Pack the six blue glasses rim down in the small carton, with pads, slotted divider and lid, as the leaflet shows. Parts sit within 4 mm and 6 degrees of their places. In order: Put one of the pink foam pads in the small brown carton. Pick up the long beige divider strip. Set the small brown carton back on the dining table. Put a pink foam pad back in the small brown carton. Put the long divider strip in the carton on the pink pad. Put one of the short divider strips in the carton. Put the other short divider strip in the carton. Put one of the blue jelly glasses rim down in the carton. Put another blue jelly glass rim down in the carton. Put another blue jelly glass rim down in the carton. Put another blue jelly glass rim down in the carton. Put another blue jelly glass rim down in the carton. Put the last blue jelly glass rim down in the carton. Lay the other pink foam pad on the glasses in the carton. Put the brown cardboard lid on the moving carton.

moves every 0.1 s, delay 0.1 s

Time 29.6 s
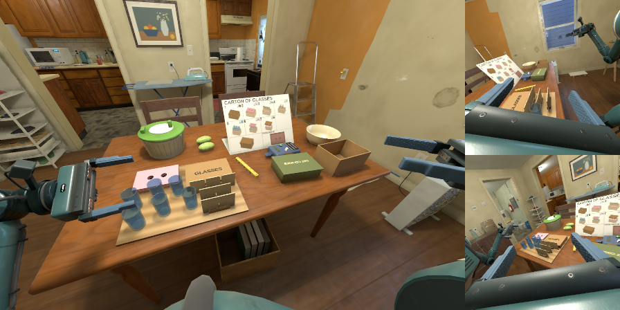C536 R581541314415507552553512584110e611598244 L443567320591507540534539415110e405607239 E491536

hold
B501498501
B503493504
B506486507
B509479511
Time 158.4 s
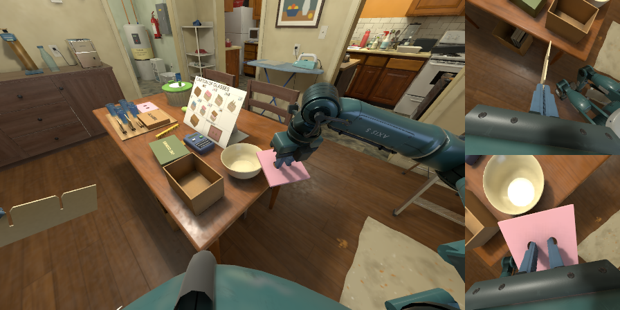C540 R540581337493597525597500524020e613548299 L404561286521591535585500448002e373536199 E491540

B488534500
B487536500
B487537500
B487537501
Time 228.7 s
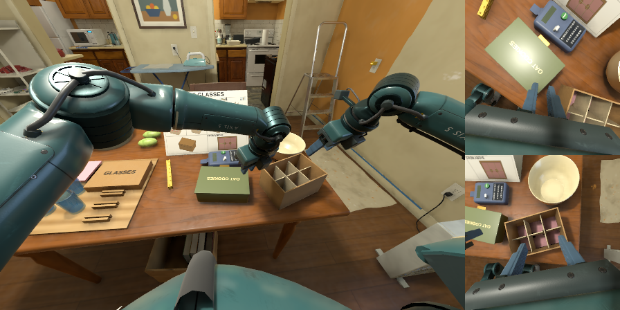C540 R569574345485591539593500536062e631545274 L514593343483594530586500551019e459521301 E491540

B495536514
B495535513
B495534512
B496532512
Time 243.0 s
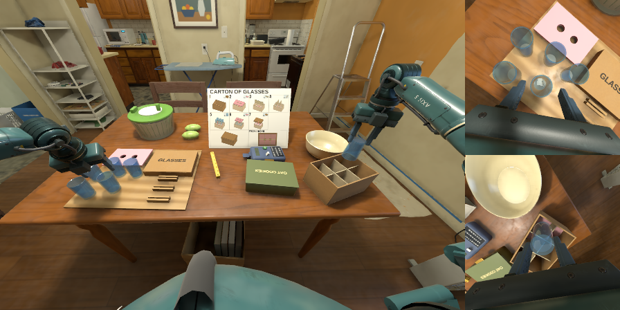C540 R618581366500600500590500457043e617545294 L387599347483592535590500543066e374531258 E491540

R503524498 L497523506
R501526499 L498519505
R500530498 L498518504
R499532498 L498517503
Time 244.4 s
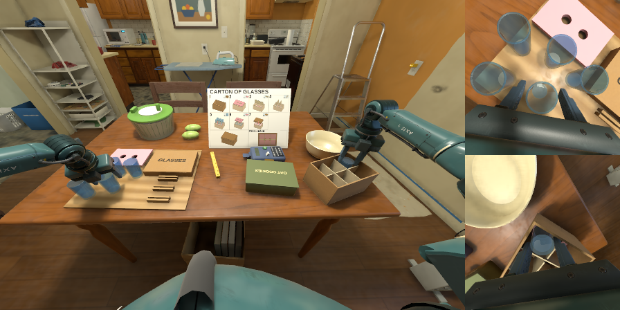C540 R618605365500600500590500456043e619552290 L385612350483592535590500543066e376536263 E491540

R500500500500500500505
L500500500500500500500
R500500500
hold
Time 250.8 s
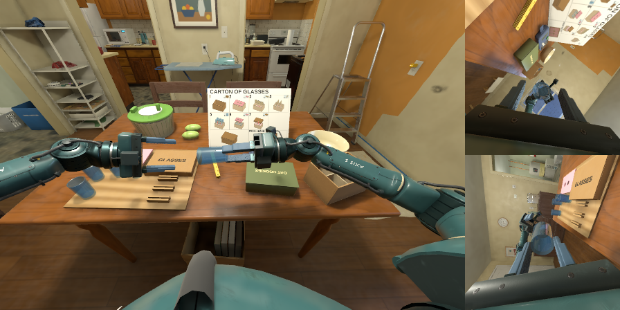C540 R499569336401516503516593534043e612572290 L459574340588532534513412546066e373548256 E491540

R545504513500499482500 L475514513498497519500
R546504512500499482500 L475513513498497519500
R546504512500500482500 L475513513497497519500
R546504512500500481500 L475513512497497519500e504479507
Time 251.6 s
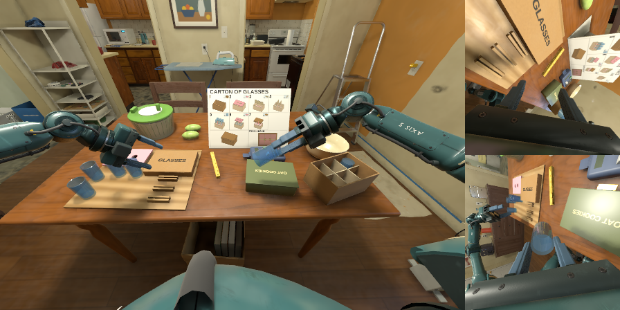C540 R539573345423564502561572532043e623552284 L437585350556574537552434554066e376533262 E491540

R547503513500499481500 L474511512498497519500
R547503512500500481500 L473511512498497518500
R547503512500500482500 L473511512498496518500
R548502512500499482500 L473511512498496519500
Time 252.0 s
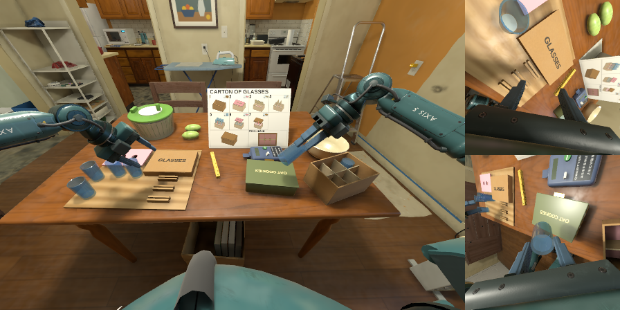C540 R560574350444583501579553532043e623548285 L426590356533588536565452559066e379528267 E491540

R548502512500499481500 L473510512497497519500
R548502512500499481500 L473510512497497518500
R547502513500499481500 L473509512498497518500
R548502513500500481500 L473509511498497519500
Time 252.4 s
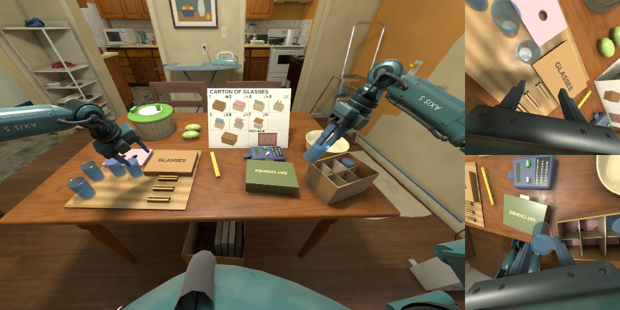C540 R581574355468595500590530532043e622546287 L414595361506594533572473563066e385525274 E491540

R547505512500500481500 L473509511498497519500e517494517
R545511511500499481500 L473508511498497519500e518497518
R534513509500499485500 L478506509498498515500e513503514
R519509506500499491500 L487504505499499508500e506505508
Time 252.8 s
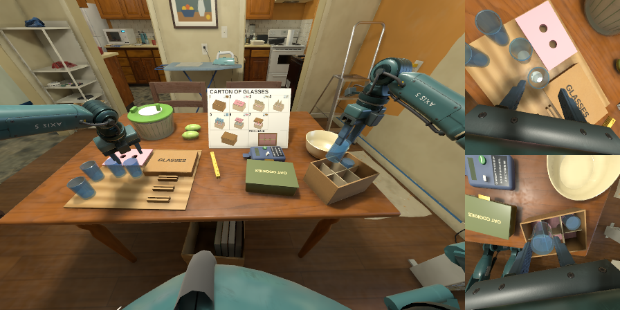C540 R600577359494600499595506532043e620544290 L403598366479593530574495567066e392523281 E491540

R507505503 L495501502500499503500e501505503
L499500501500500501500
R500501500500500499500 L499501500500500501500
R500500500
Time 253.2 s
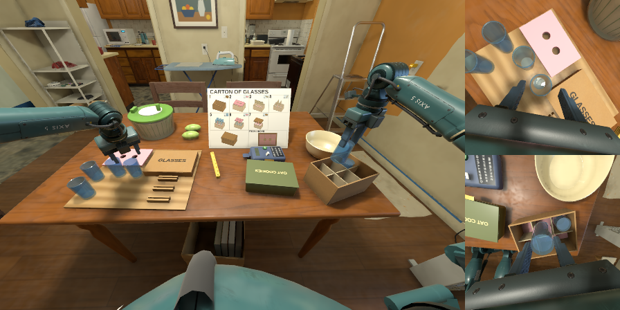C540 R604579361499600499595501532043e620544290 L401599367474592529574500567066e393525283 E491540

hold
hold
R501509500500501500500 L497511502
R502519499 L493521505
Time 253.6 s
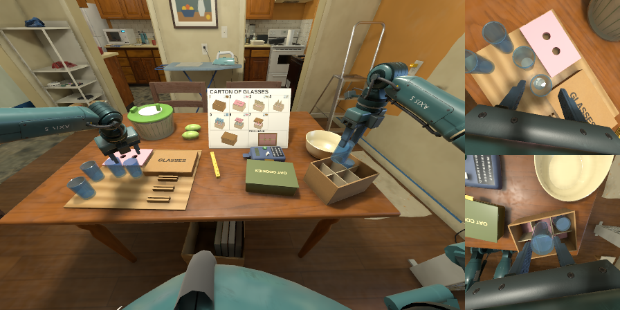C540 R604580361500600500595500532043e620544290 L401599367474592529574500567066e393525283 E491540

R502525499 L493524505
R501527499 L496520504
R500531499 L497518503500500500500
R500534500 L497517503
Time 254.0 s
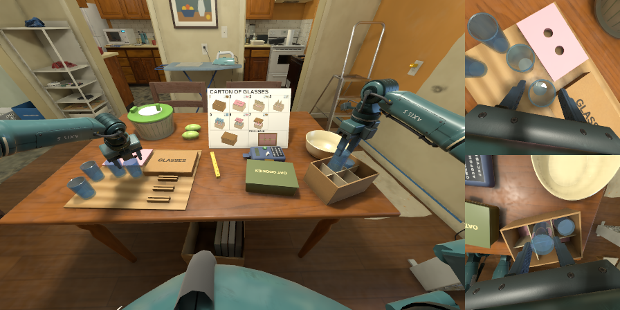C540 R604591360500600499595500531043e621547289 L398609369474592529574500567066e394530285 E491540

R500529500 L498511502
R500521500
R500515499e500501501 L500499500
R500512499
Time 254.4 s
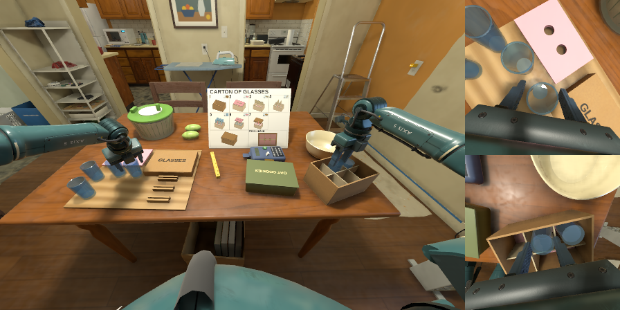C540 R604602360500600499595500531043e621550288 L397613369474592529574500567066e395533286 E491540

R500506500
L500500500
hold
hold
R500500500500501500510 L500500500500500500476
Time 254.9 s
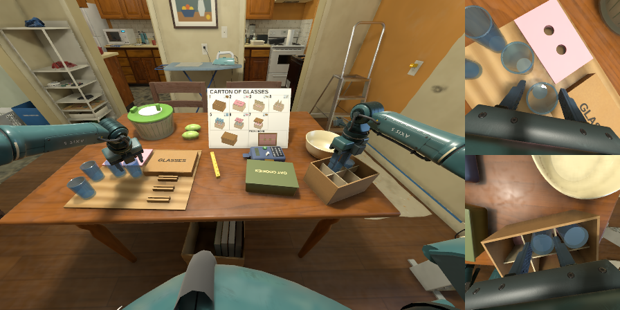C540 R604605360500600499595500531043e621550288 L397613369474592529574500567066e395533286 E491540

R500500500500501500509
hold
hold
hold
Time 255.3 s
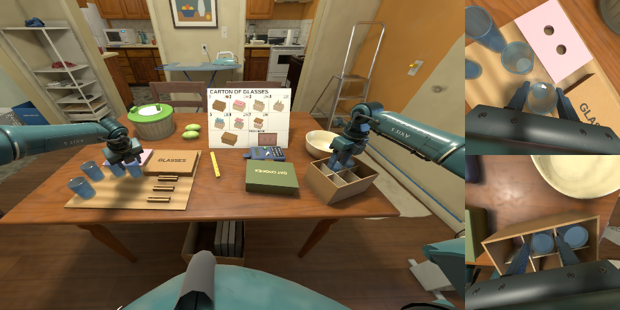C540 R604605360500600499595500530052e621550288 L398612369474592529574500567050e395533286 E491540

hold
R501489500500499501500 L500488500
R503469501501498503500 L500466500500500500490
R504456501503497508500 L501451500500500496500
R503457499505495512500 L503452499500500491500
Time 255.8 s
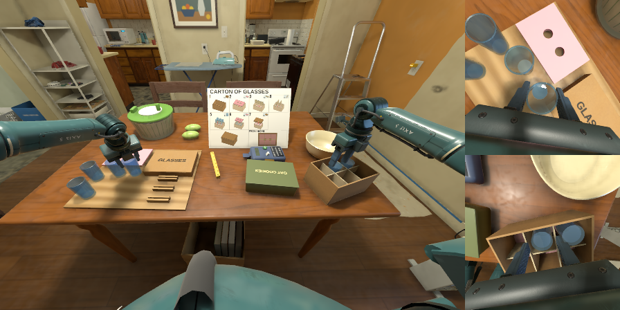C540 R605599360498600500595502532052e622549287 L397606369474592529574500567050e394530285 E491540

R493467497506494515500 L506461498499500486500
R476479494507494516500 L512469496499500483500
R461488491507494516510 L519478493500500481500
R454492489507493516500 L529486488500500480500e489498488
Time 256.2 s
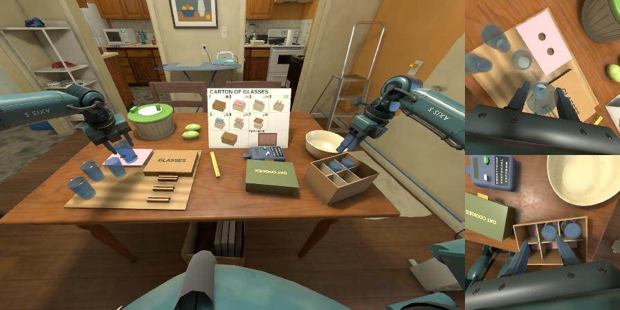C540 R601584359478597508590517540052e625546282 L400589368491596528572487568050e391525280 E491540

R451493488507493516500 L534492485500500480500
R450494488506494517500 L537494484500500481500
R450494488506494517500 L537495484499500481500
R450494488507494517500 L538495484499501480500
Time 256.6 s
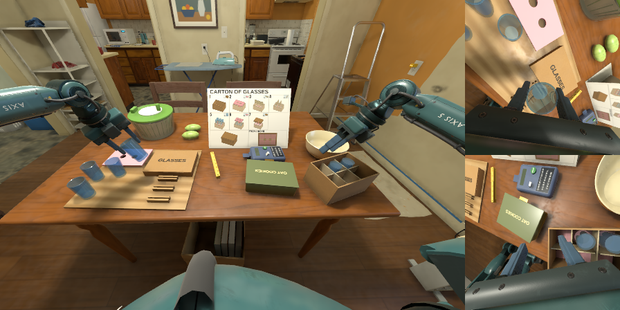C540 R581581354455588514580532551062e628546276 L414584363518594528566467568050e385525275 E491540

R450493488507493516500 L538494484500501480500
R451493487507493516500 L537493484500500480500
R451493487507493517500 L536493484499500481500
R451493487507494517500e500501500 L537493484499500480500
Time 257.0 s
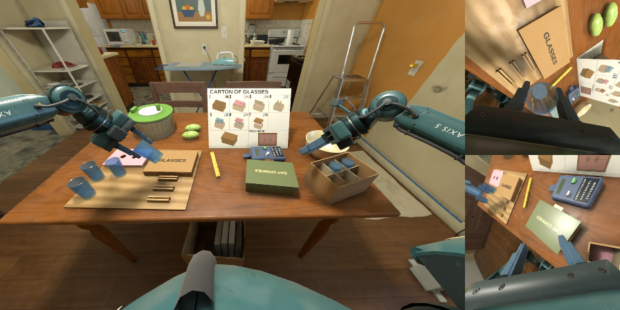C540 R559578349435574517565543562062e629547274 L430582356545585528554450568050e381530270 E491540

R451492487507494517500 L537492484500500480500
R451491487507494516500 L536492484500500480500
R452492487506493516500 L536492483500500481500
R452492487507493516500 L536492484500501481500
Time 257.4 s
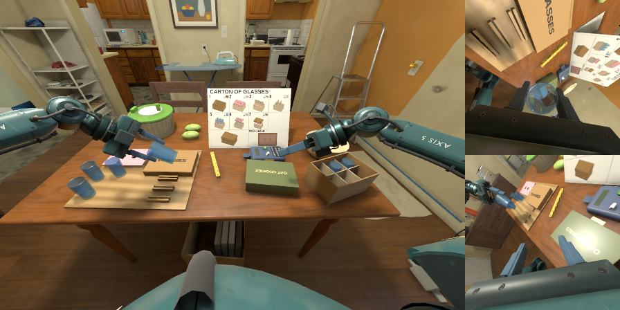C540 R538575344417554517547550573062e628549275 L446578349567569527537437568050e378535266 E491540

R452492486507494517500 L536491484500501480500
R453492486507494517500 L535491484499500480500
R453492486507494516500 L535491483499500480500e499516497
R453492486507494516500 L534490484500500480500
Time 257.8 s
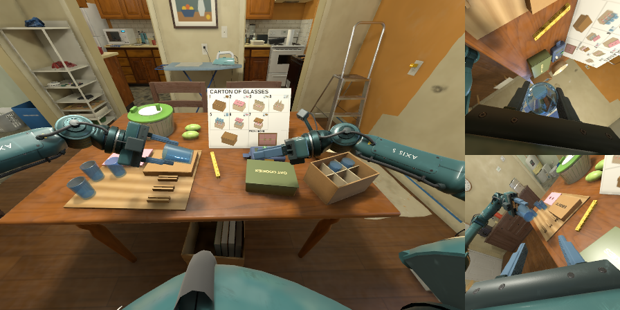C540 R518572338406531512527551581062e624556280 L461575342584547527518430569050e376542263 E491540

R453492488507494516500 L527492487500500484500
R453493492507493516500 L515496492500500491500
R462495496505495513500 L507498497500501496500
R479498498503497508500
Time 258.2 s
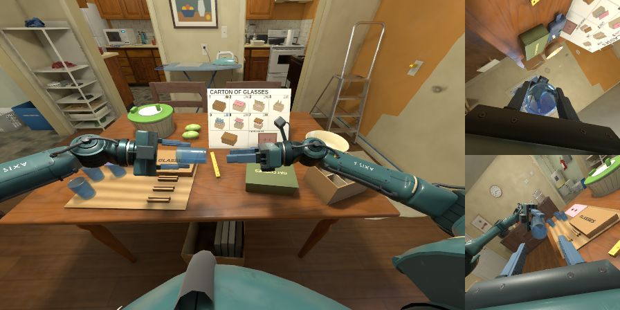C540 R495568333400505503505545589062e610575290 L472572336592528527501428569050e376549263 E491540

R492499500
hold
R499500500500500500500
hold
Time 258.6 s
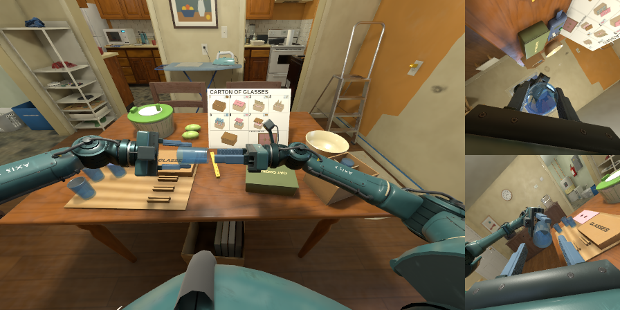C540 R492568333400500502502544590062e608577290 L473572336593527526502428569050e376549263 E491540

hold
hold
R492501499
R484501499500501499500
R483500499
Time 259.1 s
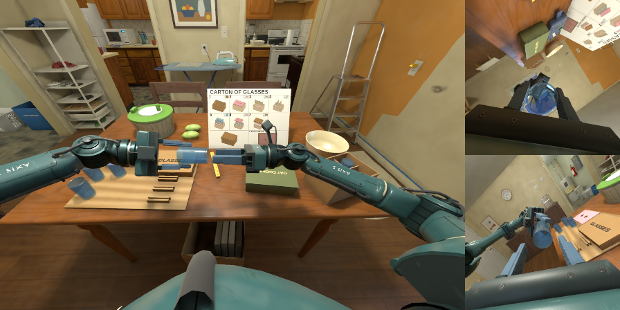C540 R489568333400500502502544590062e607577291 L473572336593527526502428569050e376549263 E491540

R487500499
R492501500
hold
hold
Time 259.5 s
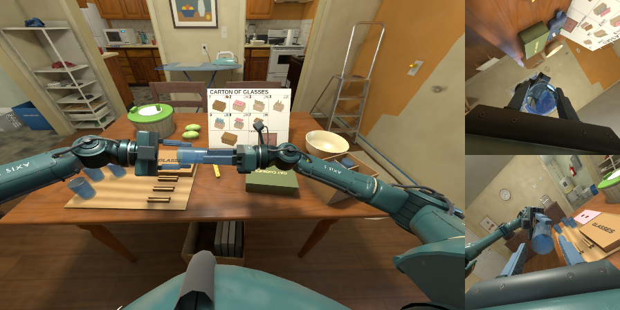C540 R484568333400501503503544590062e604577294 L473572336593527526502428569050e376549263 E491540

R501499500500500500472
hold
hold
hold
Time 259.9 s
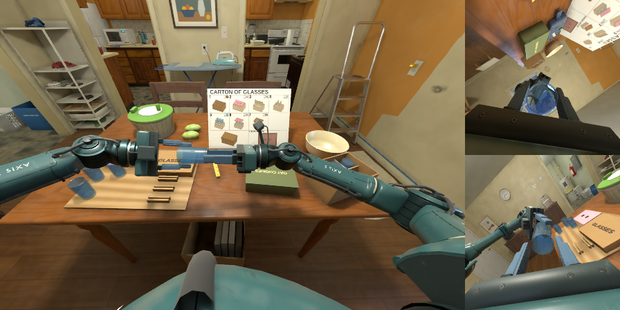C540 R485568333400501503503544590046e604577294 L473572336593527526502428569050e376549263 E491540

hold
hold
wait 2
L500500500500499500516
hold
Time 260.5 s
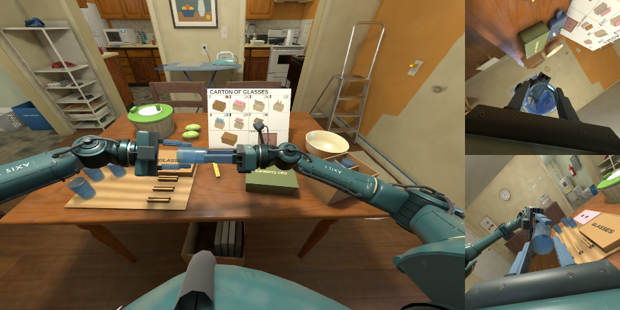C540 R485568333400501503503544590043e604577294 L473572336593527526502428569050e376549263 E491540

hold
hold
R507500501500500499500 L489501500500500501500
R520501502500500497500 L470502501501501503500
